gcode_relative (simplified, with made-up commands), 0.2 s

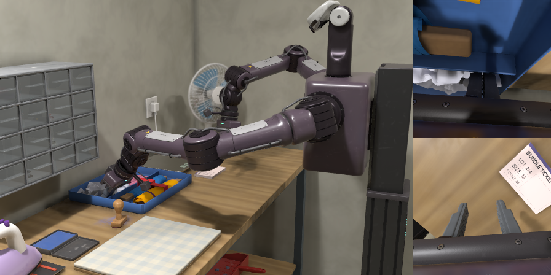R 463 -140 925, 0 18 -98, 74 -67 -12, 43. L 747 230 840, 62 -3 -78, 5 100 0, 2. Base. Camera -156 1450 1405, 39 -89 -24, -92 -40 -1

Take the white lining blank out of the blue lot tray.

T1 G91 G1 X-0.6 Y1.7 Z-0.6 A0.1 B-0.4 C-0.7 S43.0
T2 G91 G1 X-4.3 Y0.0 Z6.3 A0.3 B0.5 C0.0 S2.9
